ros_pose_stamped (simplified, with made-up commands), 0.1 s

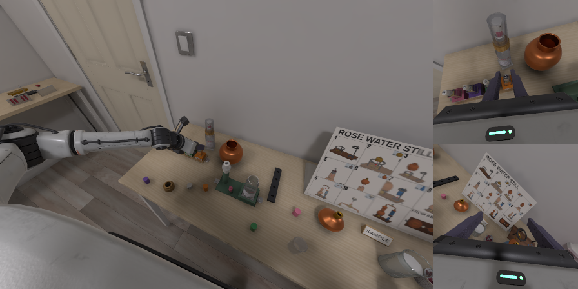R 336 -514 1057, 83 1 -55, 28 -87 41, 128. L 579 271 831, 66 -16 -73, -23 -97 0, 29. Base. Head 20 46. Camera 146 27 1340, 66 23 -72, 33 -94 0
right_pose: {position: {x: 0.3357, y: -0.5137, z: 1.0569}, orientation: {x: 0.850, y: 0.230, z: 0.459, w: 0.116}}
right_gripper: {position: 0.1280}
left_pose: {position: {x: 0.5786, y: 0.2711, z: 0.8314}, orientation: {x: 0.924, y: -0.108, z: 0.365, w: 0.044}}
left_gripper: {position: 0.0286}
base: {forward: 0.0000, left: 0.0000, turn_left: 0.000}
head: {pan: 0.341, tilt: 0.797}

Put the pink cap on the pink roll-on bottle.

right_pose: {position: {x: 0.3357, y: -0.5137, z: 1.0564}, orientation: {x: 0.850, y: 0.230, z: 0.459, w: 0.116}}
left_pose: {position: {x: 0.5777, y: 0.2676, z: 0.8404}, orientation: {x: 0.924, y: -0.108, z: 0.365, w: 0.045}}
base: {forward: 0.0001, left: 0.0000, turn_left: 0.000}
